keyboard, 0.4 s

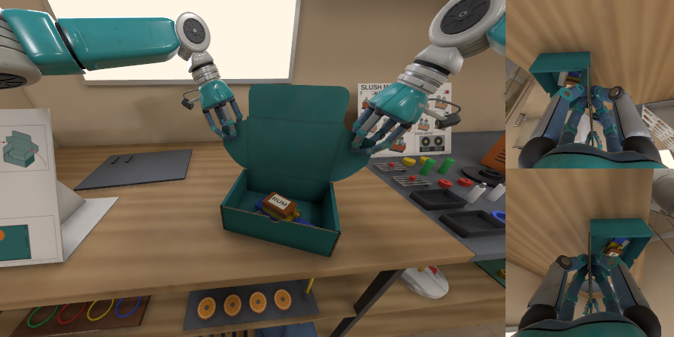R 233 157 334, -34 93 11, -85 -25 -46, 7, tips 0 -10 124, 10 0 124, 0 10 124, -9 0 124. L -56 160 418, 35 93 -11, -39 25 88, 7, tips 0 11 124, 10 0 124, 0 -9 124, -12 0 124. Base. Head 19 32. Camera 1141, 0 54 84, 100 0 0

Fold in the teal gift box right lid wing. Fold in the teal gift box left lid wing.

R> x7 thumb 0 19 -13 index -27 0 -22 middle 0 -28 -22 ring 25 0 -21 L> x6 thumb 0 -17 -10 index -23 0 -16 middle 0 20 -16 ring 25 0 -16
